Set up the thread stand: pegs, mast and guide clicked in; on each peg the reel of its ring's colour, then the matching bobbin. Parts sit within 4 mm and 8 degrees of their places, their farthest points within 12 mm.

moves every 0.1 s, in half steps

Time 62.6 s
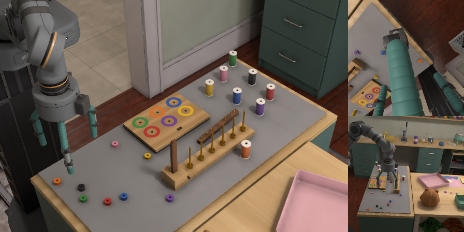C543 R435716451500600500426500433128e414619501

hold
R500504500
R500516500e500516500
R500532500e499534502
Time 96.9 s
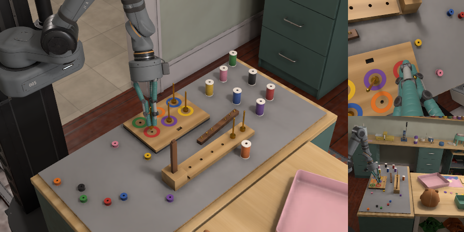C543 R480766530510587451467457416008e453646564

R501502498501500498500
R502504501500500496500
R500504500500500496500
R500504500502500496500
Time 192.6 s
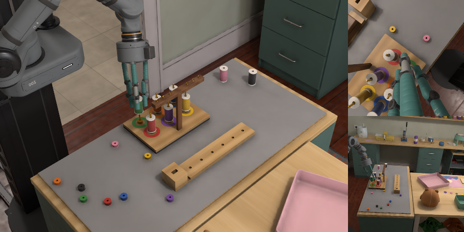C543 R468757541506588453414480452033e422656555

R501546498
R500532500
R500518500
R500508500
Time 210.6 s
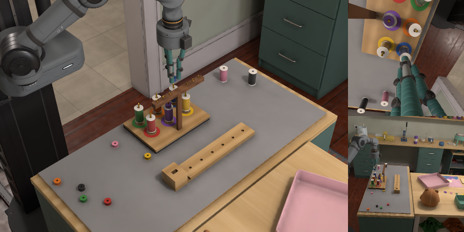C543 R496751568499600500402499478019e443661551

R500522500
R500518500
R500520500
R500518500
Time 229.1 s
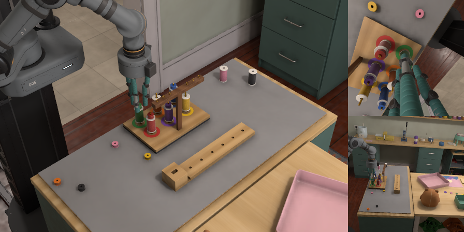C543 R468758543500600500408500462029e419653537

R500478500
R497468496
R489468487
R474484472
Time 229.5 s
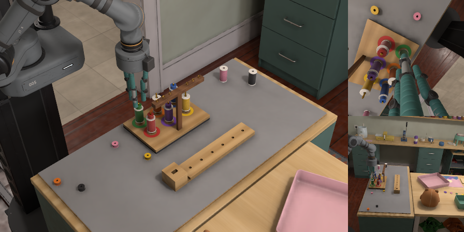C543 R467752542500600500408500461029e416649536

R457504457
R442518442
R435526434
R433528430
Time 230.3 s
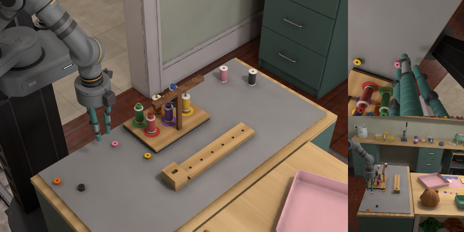C543 R439762512500600500408500461029e399647524

R432528432
R432528432e468512467
R433528430e466516466
R433528430
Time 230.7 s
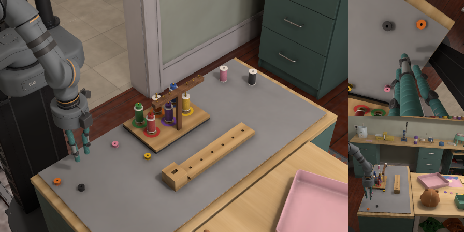C543 R424768497500600500408500461029e392649517

R435528431500502500500
R443526438
R449522448
R462514464
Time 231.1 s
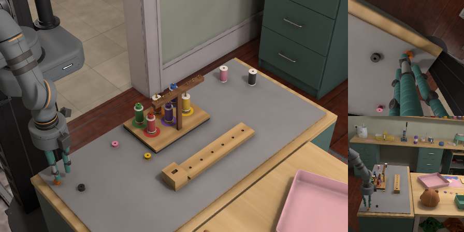C543 R412774485500600501407501462029e386652508

R480508478
R492504489
hold
hold
hold
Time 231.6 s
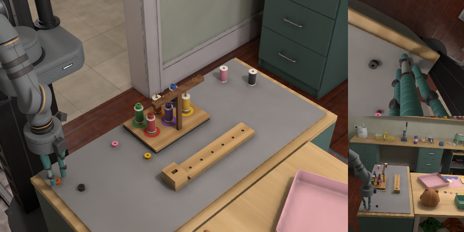C543 R410774482500600500407500462029e384653506

R501510503
R502520501
R500522500
R500518500500500500487
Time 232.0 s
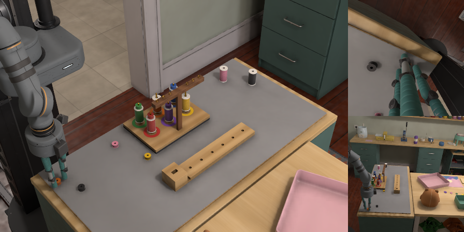C543 R410777483500600500407500462029e386655505

R500512500
R500506500
R500502500
R500502500
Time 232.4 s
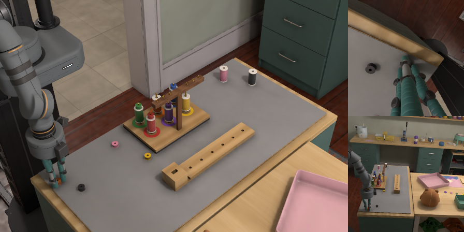C543 R410779483500600500407500462019e387656504

hold
R500502500499500502496
hold
R500502500500500500500
hold
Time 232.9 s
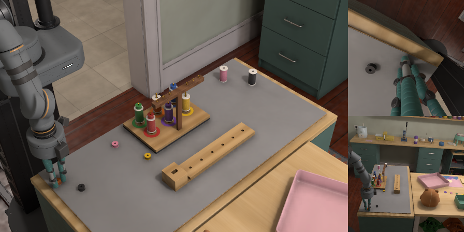C543 R410779483499600500407499462019e387656504

hold
R502488501
R504474505
R519462519
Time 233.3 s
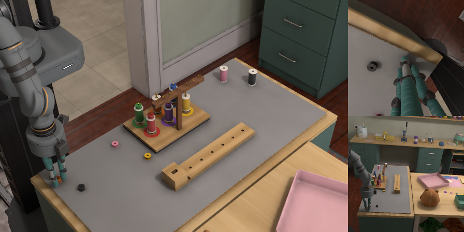C543 R411777483500600500407500462019e386654506

R537456538
R558458558
R571466572
R575470576e532492546
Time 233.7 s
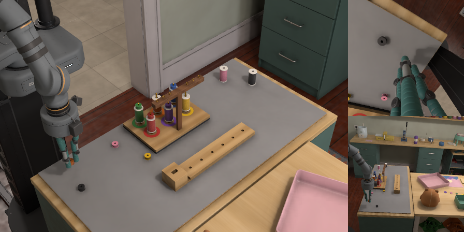C543 R422768495500600499407499462019e390648514

R575470576
R573470575
R574470573
R576470574
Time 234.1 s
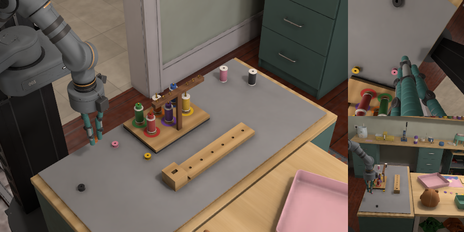C543 R438761511499600500407499462019e398647523

R575470576
R575468576
R576468574
R576470574
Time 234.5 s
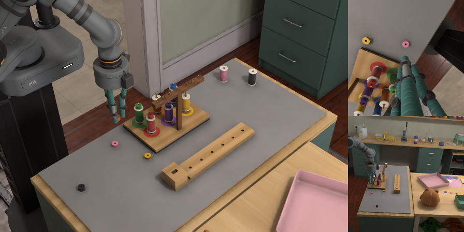C543 R455754528499600500407499462019e407646530

R576472574
R575474576
R575476576e550520533
R571476572
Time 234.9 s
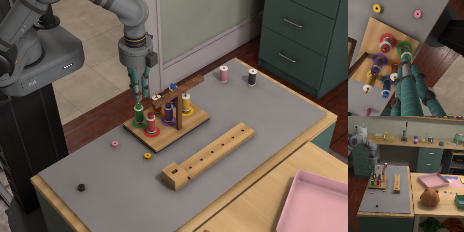C543 R472748545499600500407499462019e419649537

R564478563
R546486545
R529492527
R512496511
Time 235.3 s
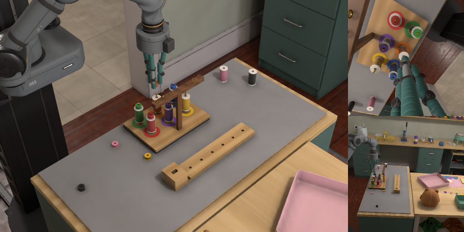C543 R482744555499600500407499462019e428652543

hold
hold
R498512499
R498524499
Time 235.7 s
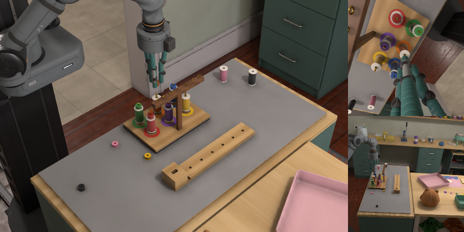C543 R482744556500600500407500462019e428652543

R498534499498500499500
R498540499499500497500
R498532499
R500522500
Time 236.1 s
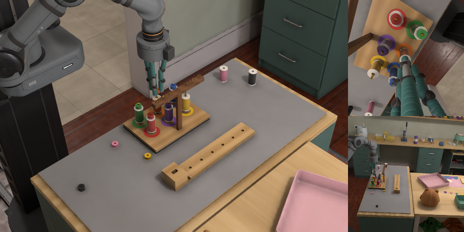C543 R482752555500600500407500462019e429655543

R500518500
R500518500
R500518500
R500516500
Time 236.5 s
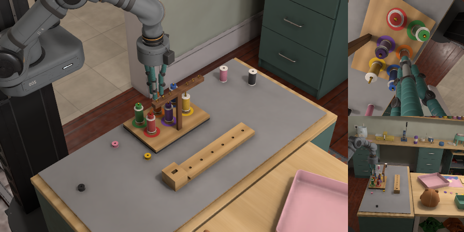C543 R482756555501600500407500462019e430657543

R500510500
hold
hold
R500500500500500500510
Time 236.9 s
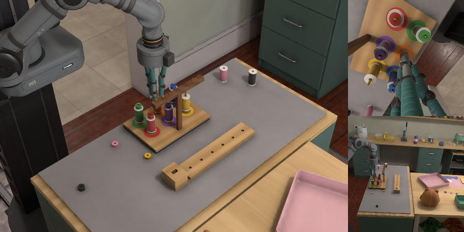C543 R482758555501600500407501462019e430657543

hold
hold
hold
hold
hold
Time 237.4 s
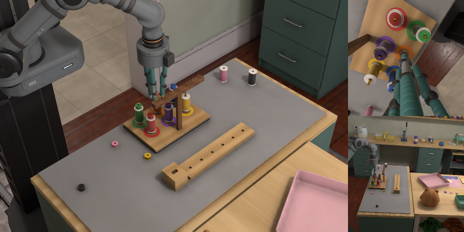C543 R482758555501600500407501462029e430657543

R500488500
R501472498
R500450496502502501500
R498434490505506503507
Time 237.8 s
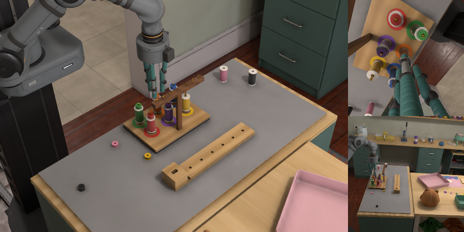C543 R482752555501600501407501463029e429654543

R498434478512514507500
R495446468518520509500
R494460460522524510500
R495470459524526510500
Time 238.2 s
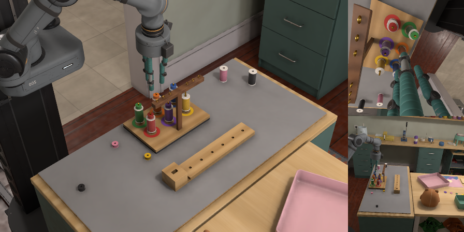C543 R481739549496599513403500476036e427650535

R495472459524526510500
R495476459524526510500
R495476459524526510500
R493476458524526510500
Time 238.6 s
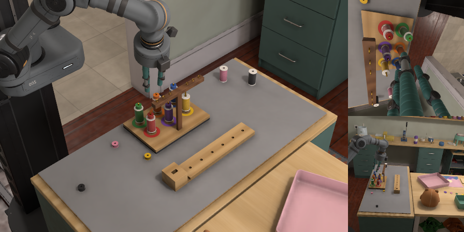C543 R480733540493594532400495495036e428651524

R493476458524526510500
R495478459524526510500
R495480459522526510500
R495484459522526510500
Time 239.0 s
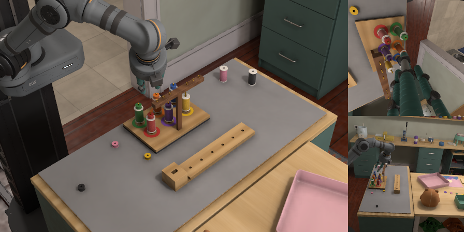C543 R478728530495586550402486513036e428654513

R495488459524526510500
R495494459524526510500
R497498458524526510500
R495502459524526510500
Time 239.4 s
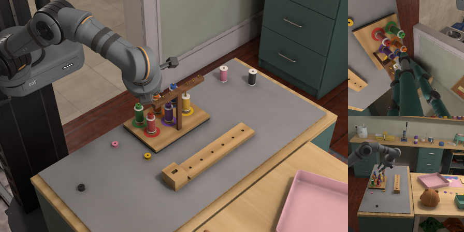C543 R478726522499577564407477527036e428659502

R495510459522526510500
R497518460520524509500
R498532465519520508500
R500548475515516506500e496548464
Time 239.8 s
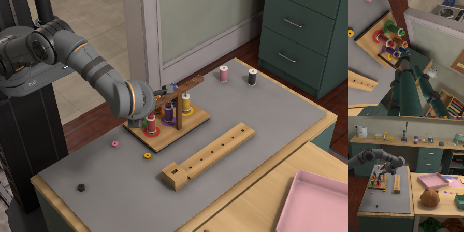C543 R477730512508564576416463540036e427667492

R499572486507510504500e501550473
R497590496
R499592502
R500584500
